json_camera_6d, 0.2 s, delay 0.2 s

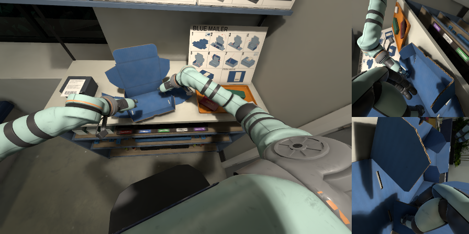R -69 -155 666, -23 -12 96, -92 35 -18, 0, tips 13 34 103, 18 44 106, 5 42 104. L -203 -41 497, -35 -1 94, -87 36 -32, 20, tips 13 -22 104, 17 -54 105, 3 -56 105. Base. Camera 531, 6 -51 -86
{"right": {"position": [-0.069, -0.155, 0.666], "rotation": [0.312, 0.930, 0.195, -0.921, 0.346, -0.177], "gripper": 0.000, "thumb": [0.013, 0.034, 0.103], "index": [0.018, 0.044, 0.106], "middle": [0.005, 0.042, 0.104]}, "left": {"position": [-0.203, -0.041, 0.497], "rotation": [0.337, 0.933, 0.131, -0.875, 0.361, -0.323], "gripper": 0.020, "thumb": [0.013, -0.022, 0.104], "index": [0.017, -0.054, 0.105], "middle": [0.003, -0.056, 0.105]}, "base": [0.000, 0.000, 0.000]}

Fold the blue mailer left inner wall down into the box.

{"right": {"position": [-0.069, -0.154, 0.672], "rotation": [0.316, 0.930, 0.186, -0.921, 0.348, -0.176], "gripper": 0.000, "thumb": [0.017, 0.060, 0.090], "index": [0.016, 0.024, 0.095], "middle": [0.004, 0.035, 0.100]}, "left": {"position": [-0.205, -0.039, 0.503], "rotation": [0.326, 0.937, 0.123, -0.881, 0.349, -0.319], "gripper": 0.022, "thumb": [0.013, -0.022, 0.105], "index": [0.017, -0.056, 0.105], "middle": [0.003, -0.057, 0.105]}, "base": [0.000, 0.000, 0.000]}
